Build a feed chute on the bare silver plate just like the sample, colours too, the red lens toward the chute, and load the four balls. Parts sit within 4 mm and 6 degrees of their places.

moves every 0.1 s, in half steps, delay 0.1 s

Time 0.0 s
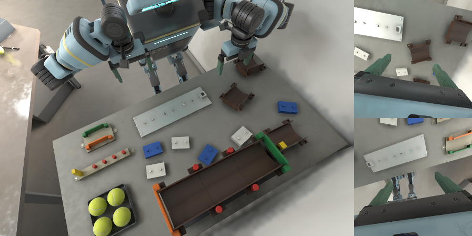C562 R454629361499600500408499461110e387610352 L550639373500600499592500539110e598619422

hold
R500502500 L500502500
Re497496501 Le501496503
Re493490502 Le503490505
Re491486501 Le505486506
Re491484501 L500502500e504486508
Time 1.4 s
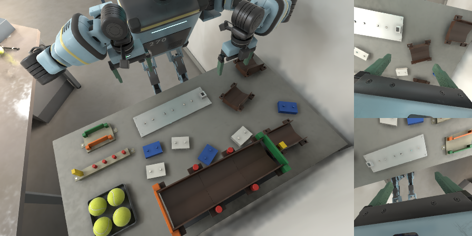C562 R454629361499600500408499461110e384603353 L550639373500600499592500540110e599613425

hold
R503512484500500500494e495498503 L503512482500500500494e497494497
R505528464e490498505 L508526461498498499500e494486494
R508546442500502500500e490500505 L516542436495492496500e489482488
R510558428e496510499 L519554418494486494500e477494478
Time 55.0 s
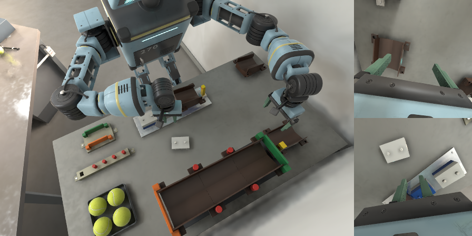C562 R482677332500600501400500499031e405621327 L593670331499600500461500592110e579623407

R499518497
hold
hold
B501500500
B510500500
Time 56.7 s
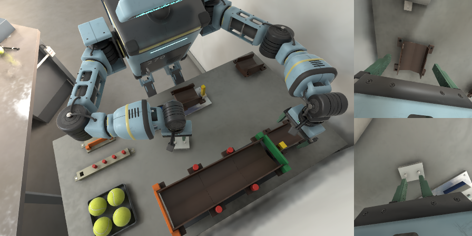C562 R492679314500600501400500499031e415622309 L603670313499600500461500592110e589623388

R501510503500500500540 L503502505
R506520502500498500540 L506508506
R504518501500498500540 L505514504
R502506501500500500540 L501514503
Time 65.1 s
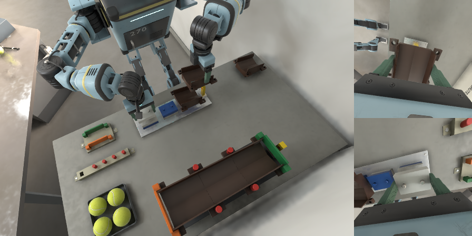C562 R454675342500600500411500455079e379621363 L519650378500600500545500411088e560607442

R502508501
R502514501
R502514501
R502510501500498500500
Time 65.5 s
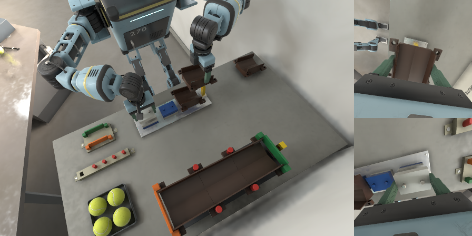C562 R454677343500600500411500455079e380622363 L519650378500600500545500411088e560607442

R502506501
hold
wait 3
R499502502
R499506502
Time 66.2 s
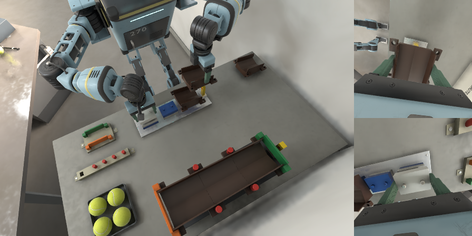C562 R454678343500600500411500455079e380622363 L519650378500600500545500411088e560607442

R499510504
R499510504
R499510502
R500510500
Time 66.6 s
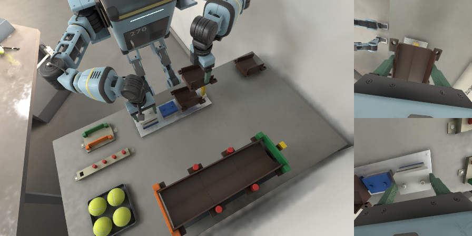C562 R454680343500600500411500455079e380623363 L519650378500600500545500411088e560607442

R500512500
R500512500
R500512500
R500510500
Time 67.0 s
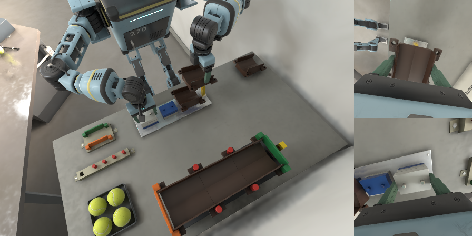C562 R454683343500600500411500455079e380625363 L519650378500600500545500411088e560607442

R500508500
hold
hold
R500504500501500498515
R500502500
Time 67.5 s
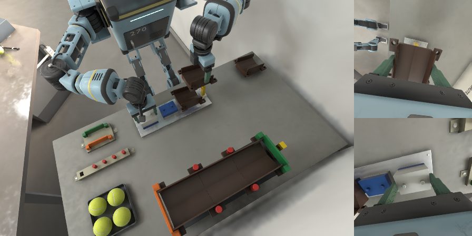C562 R454683343499600500411499455080e380625363 L519650378500600500545500411088e560607442

R500498500
R499496502500500500500
hold
R500496500
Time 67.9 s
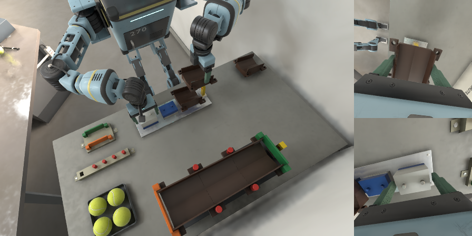C562 R454683343500600500411500455094e380625363 L519650378500600500545500411088e560607442

R500478500
R496456499500502500500 L496498499
R468452496500516500500 L480500490
R435460492500534500500 L457504476
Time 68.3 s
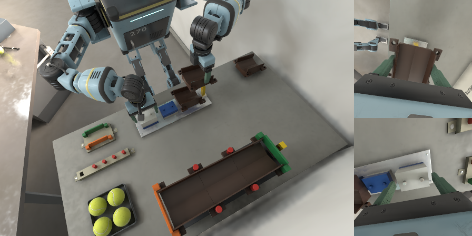C562 R453677343500600500410500456094e377622363 L518650377500600500545500411088e558607441

R419474490500552500500 L430508461
R417486491502562501500 L411508451
R421494492502566501500e430494524 L402512444
R421498492500566500500e435492526 L400516444
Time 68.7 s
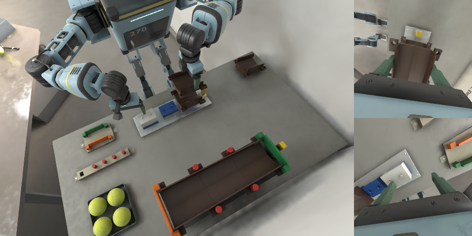C562 R436672341500600500400500495094e362620367 L503652368500600501545500410088e542607430

R421500490500566500500 L402522446498498499500
R419502490502568501500 L409530449
R421502492502566501500 L439546466
R421502492500566500500 L473556485499500502500
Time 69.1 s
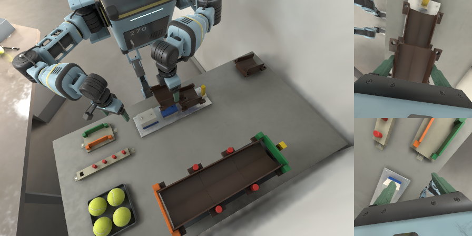C562 R419672339500600501411500545094e348621374 L482658357501600501545500411088e522611421

R423506491500566500500 L497544495
R423510491500564500500 L501526498
R423522491500556500500 L500510500
R429536492502544501500
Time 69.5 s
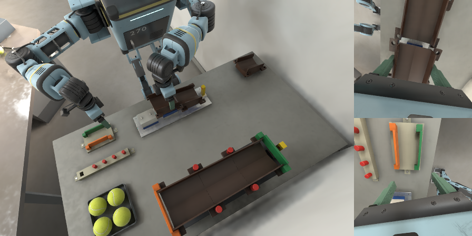C562 R402673337500600500442500581094e337622382 L481667356500600500546500411088e522615421

R458540495502526501500
R486536498
R498520499
hold
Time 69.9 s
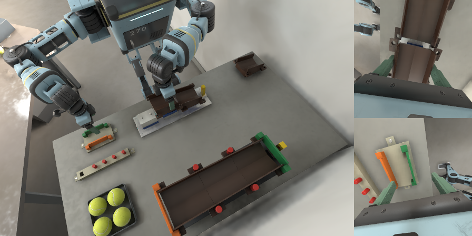C562 R394681336500600501456499590094e334624384 L481667356500600500546500411088e522615421

hold
hold
hold
R502500501500500500460 L500500500
R500500500500500500460 L500504500
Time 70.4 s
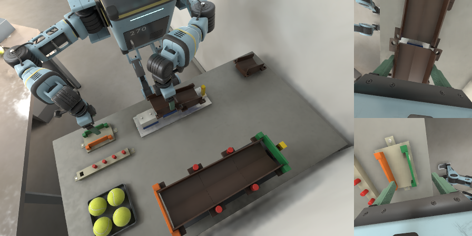C562 R394682336500600501456499590093e334624384 L481667356500600500546500411088e522615421

R500500500500500500460 L502506501
R500500500500500500460 L504506501
R500500500500500500468 L506504502
L505504504
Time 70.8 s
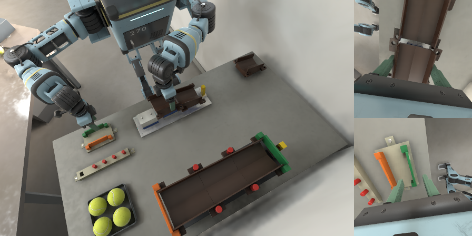C562 R394682336500600501456499590035e334624384 L482669356500600500545500411088e523616421

L507502504
L508502502
L506504502
L501506503
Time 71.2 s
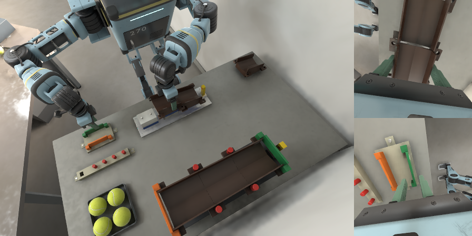C562 R394682336500600501456499590032e334624384 L483670357500600500546500411088e525616421

L500506500
L500506500
L500506500
L500506500
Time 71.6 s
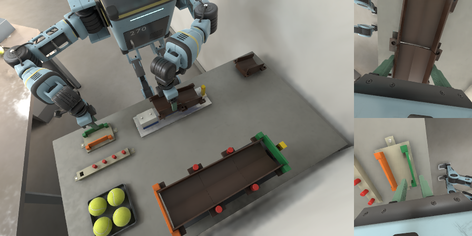C562 R394682336500600501456499590032e334624384 L483671357500600500546500411088e525617421

L500508500
L500512500
L500514500
L500510500
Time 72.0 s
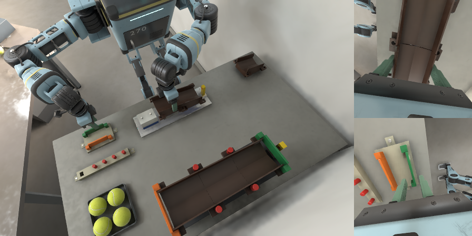C562 R394682336500600501456499590032e334624384 L483673357500600500545500411088e525618421

L500508500
hold
L500508500
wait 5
R501500498
hold
hold
R504516499 L500506500502500501522
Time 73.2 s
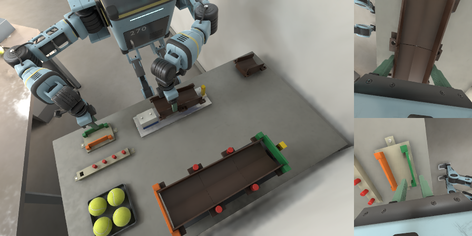C562 R394681336500600501456499590032e334624384 L483673357500600500545499411088e525618421

R506532502 L500502500
R502538501
R500534500
R500526500
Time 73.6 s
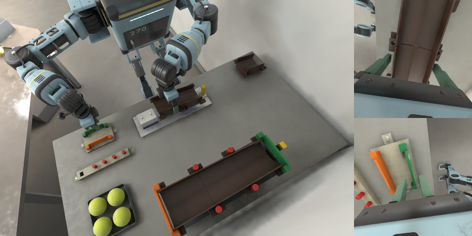C562 R395688336500600501456499590032e335626384 L483674357500600500545500411110e525618421

R500520500
R500510500499498502500
hold
R502500501500500500500
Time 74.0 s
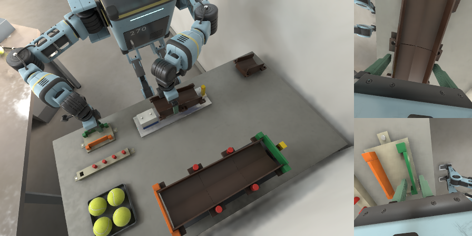C562 R395691336499600501455499589032e335627383 L483673357500600500545500411110e525618421

hold
hold
R500500500500500500468 L500476500
L504452501
